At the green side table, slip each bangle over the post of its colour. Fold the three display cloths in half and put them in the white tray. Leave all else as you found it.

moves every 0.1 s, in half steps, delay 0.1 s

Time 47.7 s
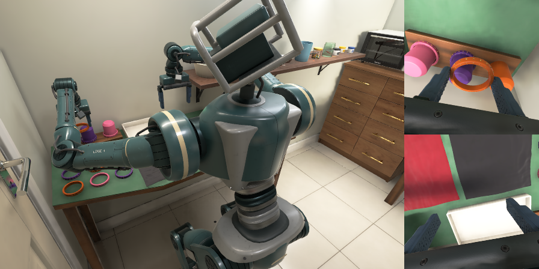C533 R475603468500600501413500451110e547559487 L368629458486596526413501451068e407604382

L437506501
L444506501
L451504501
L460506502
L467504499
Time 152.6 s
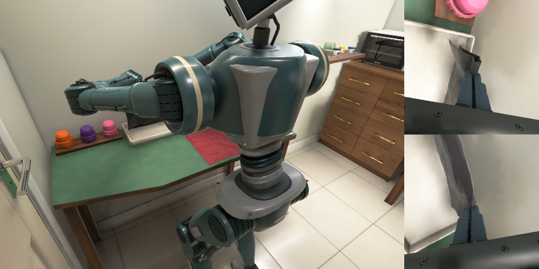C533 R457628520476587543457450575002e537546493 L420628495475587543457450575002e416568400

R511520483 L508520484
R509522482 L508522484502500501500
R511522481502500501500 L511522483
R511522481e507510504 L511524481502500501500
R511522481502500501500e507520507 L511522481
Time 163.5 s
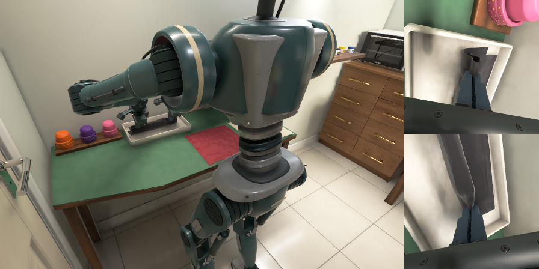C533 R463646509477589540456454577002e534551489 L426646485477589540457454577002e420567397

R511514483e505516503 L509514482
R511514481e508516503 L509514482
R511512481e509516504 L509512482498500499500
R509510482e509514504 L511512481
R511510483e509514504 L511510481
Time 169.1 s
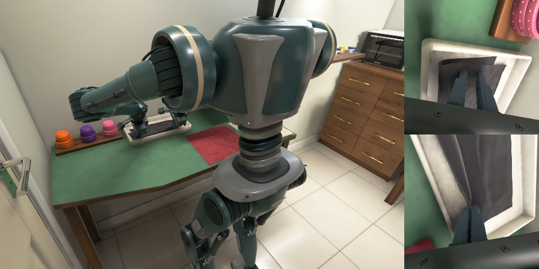C533 R469651500478589539456455578002e538556491 L426654481478589540456455578016e421570394

hold
L499500497
hold
hold
L501500506
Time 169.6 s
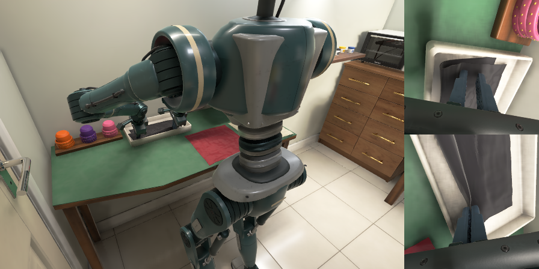C533 R469651500477589539456455578002e538556491 L426654480478589540456455578016e421570394

L499500512499498502500
L500500517e505496521
L500500517
L502500516
L501502513
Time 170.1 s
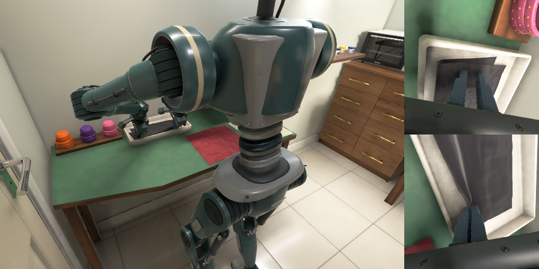C533 R469651500478589540456455578002e538556491 L426654483477589539456455577016e422570397

hold
hold
hold
R500500500500500500514 L500500500
hold
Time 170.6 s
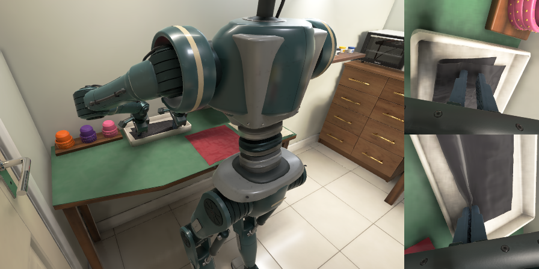C533 R469651500478589540456455578003e538556491 L426654484477589539456455577016e422570398

hold
hold
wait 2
R502492497 L500492500
R504484493501500498500 L499484502500502500500
R506476487 L497474501
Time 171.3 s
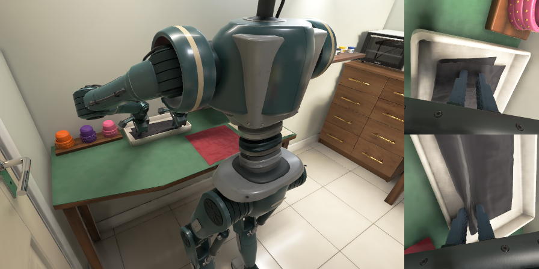C533 R469650499478589539456455578016e539555492 L426653484477589539456455578016e422569398

R507472483 L496470499
R507468478 L492466497
R507466476 L488462497
R507468471 L482462495
R506470470 L480466494
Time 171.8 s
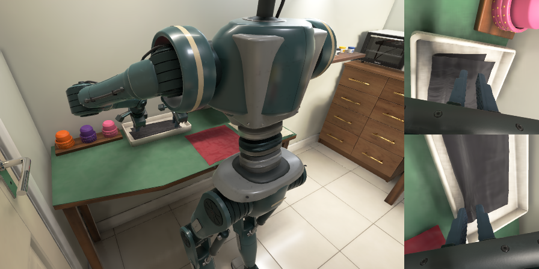C533 R471642494478589540456454577016e539549494 L424644484478589540457455578016e419565395

R507474471 L478470493
R506476473 L480474494
R506482477 L482480495
R503486481 L485484497
hold
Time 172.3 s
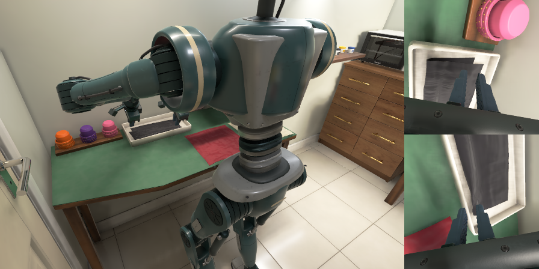C533 R472636487478589540456454577016e539545494 L419638482478589539457455578016e416561392

hold
R500500500
hold
L500500500499498497510
L503500499501488496500
L507498500501478491500
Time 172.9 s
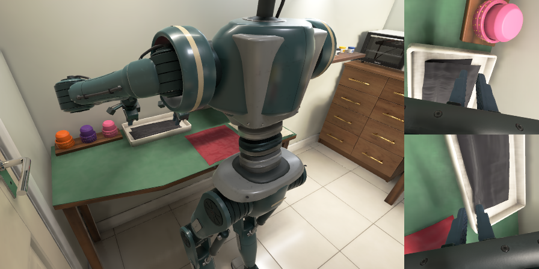C533 R472636486478589540456454577016e539545494 L418637482478589539455455577022e416561392

L511500502502472489500
L507500507501470488500
L505504511501470488500
L505506513501468488500
L504506512501468488500e512504525
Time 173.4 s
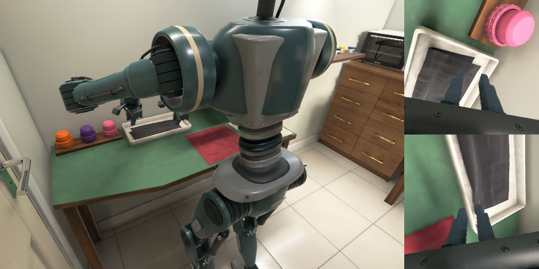C533 R472636486478589540456454577016e539545494 L420637484477591534433460563026e418564396

L503506514501468488500
L500508514501466488500
L502512516501466488500
L499512516502466487500
L499512516502466487500
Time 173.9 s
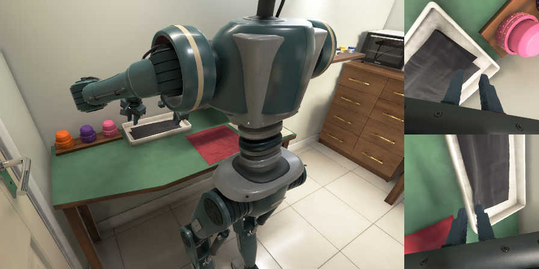C533 R472636486478589540456454577016e539545494 L420639488478594527414468539026e422566402

L499512516502464487500
L500512514501464488500
L498514513501466488500
L498514513502466487500
L497514512502466487500
